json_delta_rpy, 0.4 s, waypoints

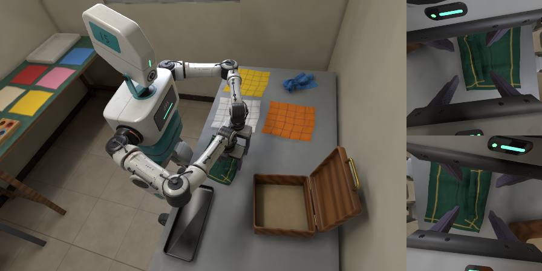R 420 -52 49, -3 8 -100, 99 -11 -4, 90. L 432 42 49, -5 -8 -100, -99 12 4, 95. Base. Camera 621 -632 1052, -29 56 -77, 94 29 -15

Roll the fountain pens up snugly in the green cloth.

{"right": {"position": {"x": -1.1, "y": 0.4, "z": -25.2}, "rotation": {"roll": 0.3, "pitch": -0.4, "yaw": -0.5}, "grip": 0.66}, "left": {"position": {"x": -0.9, "y": -0.3, "z": -25.6}, "rotation": {"roll": 0.1, "pitch": -0.1, "yaw": -0.7}, "grip": 0.66}}
